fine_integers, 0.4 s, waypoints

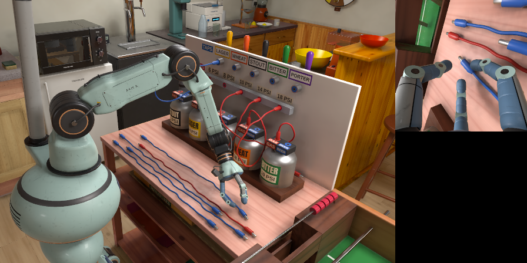R 432 -317 48, -19 -75 -64, 15 62 -77, 36, tips 0 -26 146, 22 13 147, -22 13 147. Base. Camera -305 -945 844, 57 67 -47, 78 -63 3
43205,-31679,4836,-3280,-27303,12806,3553,0,-2551,14622,2248,1294,14662,-2220,1322,14698,0,0,0

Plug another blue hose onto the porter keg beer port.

43086,-32272,4099,-3252,-27334,12813,2678,0,-2151,14722,1849,1094,14662,-1820,1022,14698,-1,1,0
